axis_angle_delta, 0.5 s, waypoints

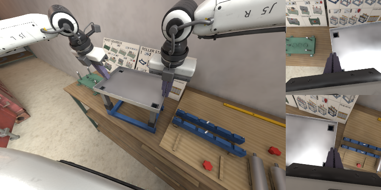R 459 5 242, 20 -3 -98, -14 -99 0, 3. L 506 318 241, 34 -5 -94, -14 -99 0, 3. Base. Head 15 45. Camera 149 22 529, 68 19 -71, 27 -96 0

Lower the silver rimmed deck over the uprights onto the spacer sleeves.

right position: 0.0 0.0 -7.0; rotation: -0.23 -0.89 0.40 0.4; gripper: 0.0
left position: 0.0 0.0 -7.0; rotation: 0.95 -0.26 -0.16 0.1; gripper: 0.0
base: 0.0 0.0 0.0
